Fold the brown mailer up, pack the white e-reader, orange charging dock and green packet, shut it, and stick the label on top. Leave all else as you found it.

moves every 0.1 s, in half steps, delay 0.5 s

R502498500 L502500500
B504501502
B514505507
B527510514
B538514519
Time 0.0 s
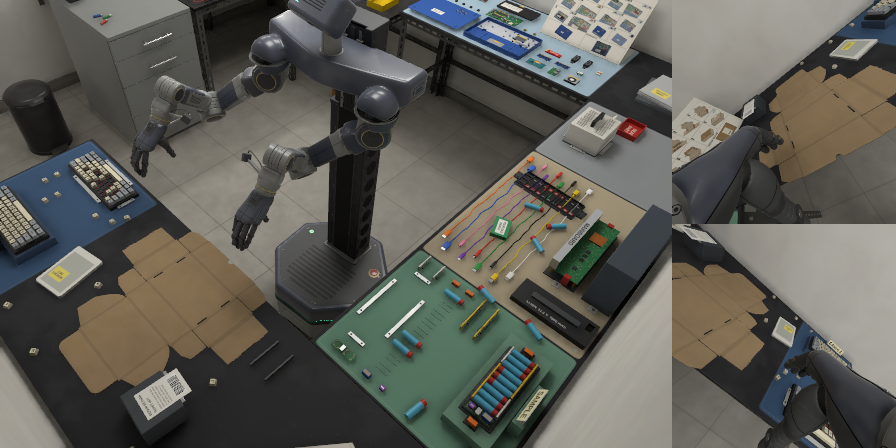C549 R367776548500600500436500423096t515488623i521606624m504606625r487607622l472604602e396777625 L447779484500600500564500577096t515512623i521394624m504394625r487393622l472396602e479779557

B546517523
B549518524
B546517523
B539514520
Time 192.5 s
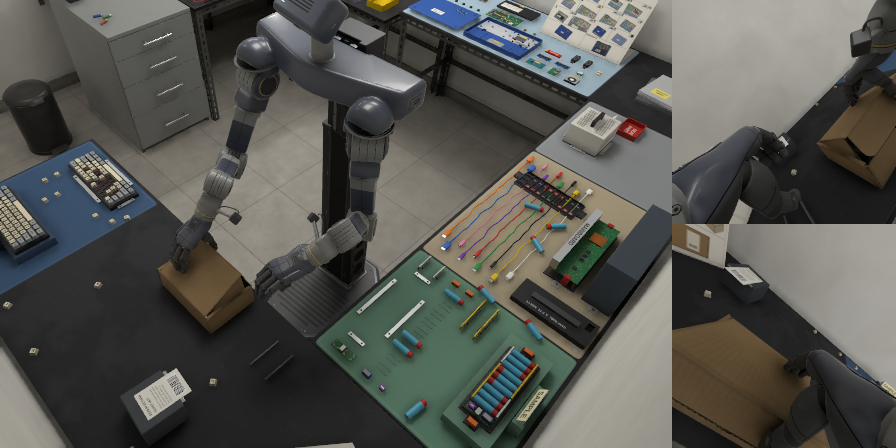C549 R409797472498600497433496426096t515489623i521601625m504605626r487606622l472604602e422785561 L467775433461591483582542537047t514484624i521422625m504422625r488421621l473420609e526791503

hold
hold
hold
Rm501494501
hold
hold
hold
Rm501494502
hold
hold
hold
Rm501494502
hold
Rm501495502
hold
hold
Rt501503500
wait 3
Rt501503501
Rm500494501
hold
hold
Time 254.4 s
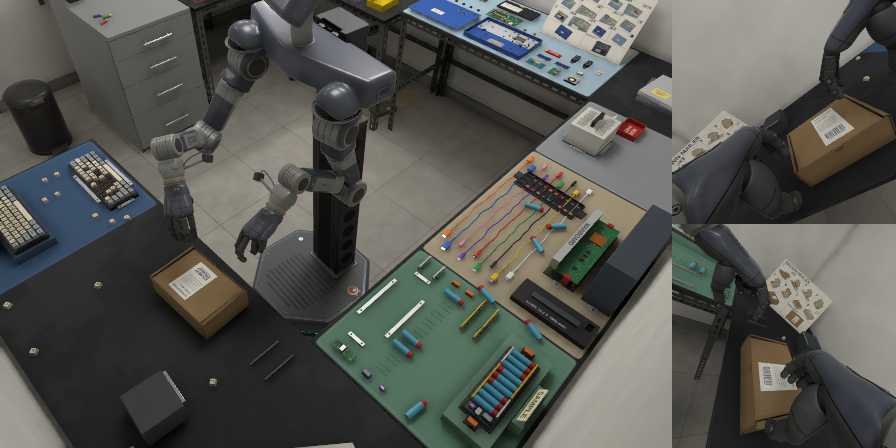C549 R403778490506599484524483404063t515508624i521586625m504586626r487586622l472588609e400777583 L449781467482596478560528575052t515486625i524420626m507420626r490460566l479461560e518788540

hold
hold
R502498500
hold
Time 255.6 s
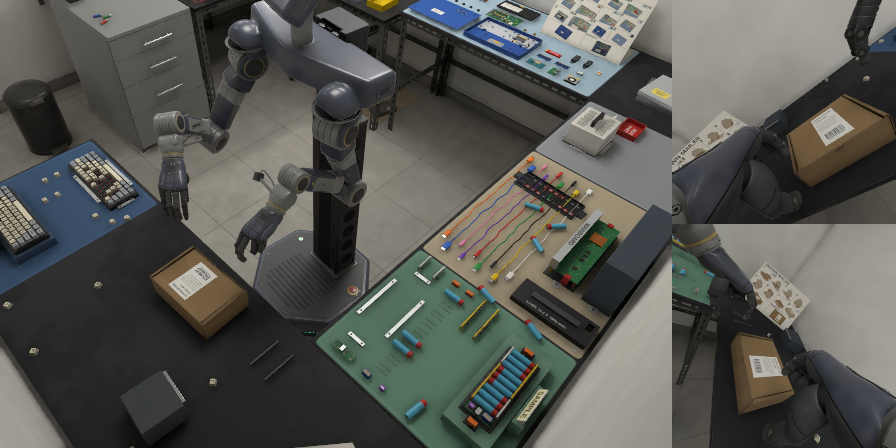C549 R399772499504598478516478404073t515503625i521591625m504591626r487591622l473592608e402780589 L449781467482596478560528575052t515486625i524420626m507420626r490460566l479461560e518788540

hold
hold
hold
hold
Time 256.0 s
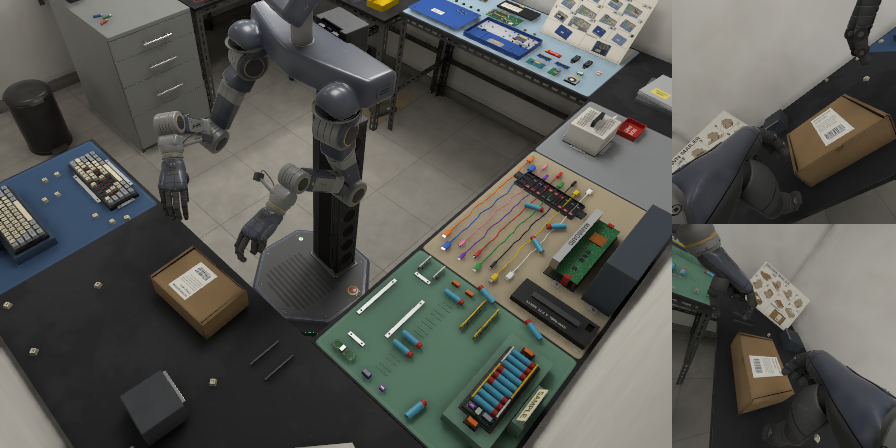C549 R399772499504598478516478404073t515503625i521591625m504591626r487591622l473592608e402780589 L449781467482596478560528575052t515486625i524420626m507420626r490460566l479461560e518788540

done
